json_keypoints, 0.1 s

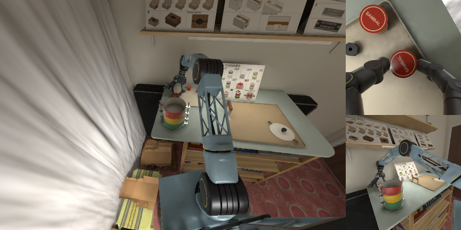R 854 9 41, -30 32 -90, 76 64 -2, 39, tips 0 -33 175, 30 121 159, 0 29 177, -30 119 161. Base. Camera 18 189 697, 66 -12 -74, -18 -98 0
{"arm": {"points": [889.3, -29.4, 149.5, 831.3, -10.4, 42.0, 876.3, 27.6, 40.6], "thumb": [0.0, -32.9, 175.5], "index": [30.3, 121.4, 159.5], "middle": [0.0, 29.2, 177.4], "ring": [-30.3, 119.3, 160.6]}, "base": [0.0, 0.0, 0.000]}

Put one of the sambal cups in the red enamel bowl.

{"arm": {"points": [886.9, -26.8, 162.2, 834.5, -3.1, 54.6, 868.3, 25.4, 53.5], "thumb": [0.0, -25.2, 173.6], "index": [30.3, 121.8, 159.2], "middle": [0.0, 17.6, 174.4], "ring": [-30.3, 119.5, 160.4]}, "base": [0.1, 0.0, 0.000]}
